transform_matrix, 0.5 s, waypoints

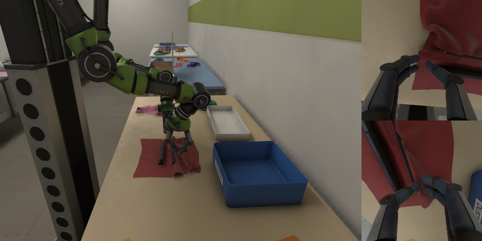R 418 -27 53, 1 0 -100, 100 9 1, 3, tips 0 -10 143, 12 9 145, -12 10 145. L 333 135 44, 0 0 -100, 29 -96 0, 10, tips 0 14 146, 12 -13 146, -12 -13 147. Base. Camera 567 -796 524, -17 90 -40, 98 18 0
right matrix: -0.086 0.996 0.007 0.418 0.996 0.086 -0.005 -0.027 -0.005 0.006 -1.000 0.053; gripper: 0.003; thumb: 0.000 -0.010 0.143; index: 0.012 0.009 0.145; middle: -0.012 0.010 0.145
left matrix: 0.958 0.287 -0.004 0.333 0.287 -0.958 -0.003 0.135 -0.004 0.001 -1.000 0.044; gripper: 0.010; thumb: 0.000 0.014 0.146; index: 0.012 -0.013 0.146; middle: -0.012 -0.013 0.147
base: 0.000 0.000 0.000

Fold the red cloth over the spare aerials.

right matrix: 0.122 0.993 0.011 0.433 0.993 -0.122 -0.003 0.000 -0.002 0.011 -1.000 0.053; gripper: 0.012; thumb: 0.000 -0.015 0.145; index: 0.012 0.015 0.147; middle: -0.012 0.015 0.147
left matrix: 0.976 0.219 -0.003 0.295 0.219 -0.976 -0.003 0.121 -0.004 0.002 -1.000 0.042; index: 0.012 -0.013 0.147
